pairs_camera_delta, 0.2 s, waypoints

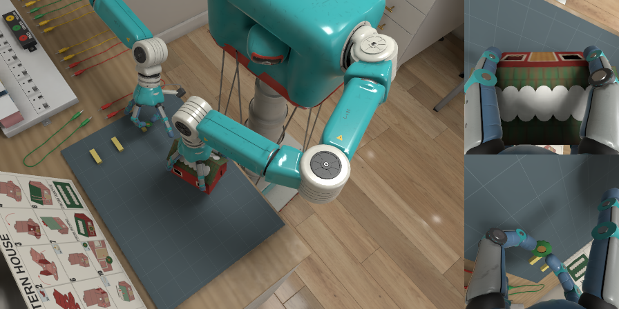R -243 -86 1107, -15 83 54, -57 38 -73, 21, tips 0 -18 111, 90 0 114, 0 16 111, -85 0 116. L -91 20 1003, -4 46 89, 97 -18 14, 126, tips 0 73 122, 72 0 123, 0 -73 123, -71 0 123. Base. Camera 1017, 4 -47 -88

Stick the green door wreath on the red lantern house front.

R: position x=+9 y=+6 z=-6 rotation rx=-6.5 ry=-4.1 rz=-2.1 grip=-15 thumb thumb_x=+0 thumb_y=+2 thumb_z=-1 index index_x=+0 index_y=+0 index_z=+0 middle middle_x=+0 middle_y=-3 middle_z=-2 ring ring_x=+0 ring_y=+0 ring_z=+0 | L: position x=-1 y=-2 z=-9 rotation rx=+0.4 ry=-4.4 rz=-8.4 grip=-8 thumb thumb_x=+0 thumb_y=-2 thumb_z=+1 index index_x=-6 index_y=+0 index_z=+3 middle middle_x=+0 middle_y=+5 middle_z=+2 ring ring_x=+2 ring_y=+0 ring_z=+1
